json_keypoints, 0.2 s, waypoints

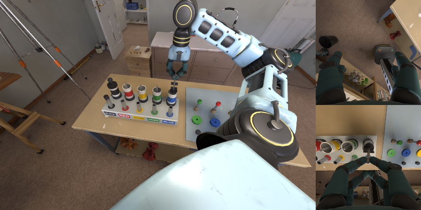R 402 -352 290, -1 0 -100, -71 -71 0, 3, tips 18 -10 131, 19 9 130, -19 6 130, -19 -6 130. L 442 361 323, 0 0 -100, 0 -100 0, 112, tips 19 66 131, 19 -66 131, -19 -66 131, -19 66 131. Base. Head -35 52. Camera 114 -44 589, 50 -36 -79, -58 -81 0
{"right": {"points": [403.1, -352.3, 410.0, 410.6, -343.7, 290.0, 394.3, -360.0, 290.0], "thumb": [18.4, -10.0, 130.6], "index": [18.6, 9.2, 130.4], "middle": [-18.6, 5.5, 130.4], "ring": [-18.6, -5.9, 130.2]}, "left": {"points": [442.5, 360.8, 443.3, 442.2, 294.9, 323.3, 442.2, 426.6, 323.2], "thumb": [18.6, 66.1, 131.0], "index": [18.6, -66.1, 131.0], "middle": [-18.6, -66.1, 131.0], "ring": [-18.6, 66.1, 131.0]}, "base": [0.0, 0.0, 0.000], "head": [-0.619, 0.906]}

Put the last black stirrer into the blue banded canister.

{"right": {"points": [400.4, -351.0, 404.5, 406.8, -343.4, 284.5, 392.7, -357.6, 284.5], "thumb": [18.4, -3.2, 127.8], "index": [18.6, -1.8, 125.3], "middle": [-18.6, -4.1, 125.9], "ring": [-18.6, 3.6, 125.8]}, "left": {"points": [442.1, 360.8, 443.4, 442.0, 294.8, 323.4, 442.0, 426.5, 323.3]}}
